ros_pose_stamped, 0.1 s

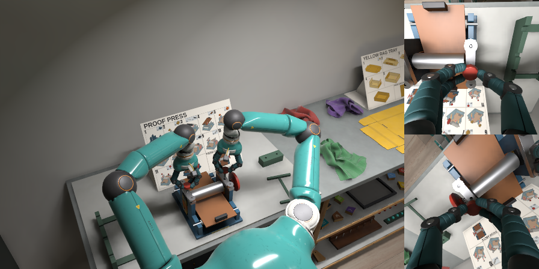R 424 -179 200, 5 6 -100, 69 72 8, 17, tips 0 -16 143, 12 15 145, -12 21 146. L 450 -17 185, 0 1 -100, 18 98 0, 18, tips 0 18 144, 12 -17 146, -12 -18 146. Base. Camera -372 443 1177, 65 -42 -63, -54 -84 0
right_pose: {position: {x: 0.4242, y: -0.1788, z: 0.1999}, orientation: {x: 0.373, y: 0.927, z: 0.037, w: 0.011}}
right_gripper: {position: 0.0168}
right_thumb: {thumb_x: 0.0000, thumb_y: -0.0158, thumb_z: 0.1432}
right_index: {index_x: 0.0115, index_y: 0.0151, index_z: 0.1452}
right_middle: {middle_x: -0.0115, middle_y: 0.0212, middle_z: 0.1464}
left_pose: {position: {x: 0.4499, y: -0.0171, z: 0.1853}, orientation: {x: -0.091, y: -0.996, z: -0.002, w: 0.003}}
left_gripper: {position: 0.0184}
left_thumb: {thumb_x: 0.0000, thumb_y: 0.0177, thumb_z: 0.1445}
left_index: {index_x: 0.0115, index_y: -0.0175, index_z: 0.1459}
left_middle: {middle_x: -0.0115, middle_y: -0.0180, middle_z: 0.1459}
base: {forward: 0.0000, left: 0.0000, turn_left: 0.000}

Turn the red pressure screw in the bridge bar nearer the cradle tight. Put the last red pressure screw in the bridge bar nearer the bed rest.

right_pose: {position: {x: 0.4240, y: -0.1789, z: 0.2000}, orientation: {x: 0.373, y: 0.927, z: 0.036, w: 0.011}}
right_gripper: {position: 0.0022}
right_thumb: {thumb_x: 0.0000, thumb_y: 0.0003, thumb_z: 0.1371}
right_index: {index_x: 0.0115, index_y: 0.0030, index_z: 0.1412}
right_middle: {middle_x: -0.0115, middle_y: 0.0042, middle_z: 0.1414}
left_pose: {position: {x: 0.4499, y: -0.0174, z: 0.1852}, orientation: {x: -0.092, y: -0.996, z: -0.003, w: 0.003}}
left_gripper: {position: 0.0038}
left_thumb: {thumb_x: 0.0000, thumb_y: -0.0091, thumb_z: 0.1306}
left_index: {index_x: 0.0115, index_y: 0.0043, index_z: 0.1369}
left_middle: {middle_x: -0.0115, middle_y: 0.0038, middle_z: 0.1369}
base: {forward: 0.0001, left: 0.0000, turn_left: 0.000}
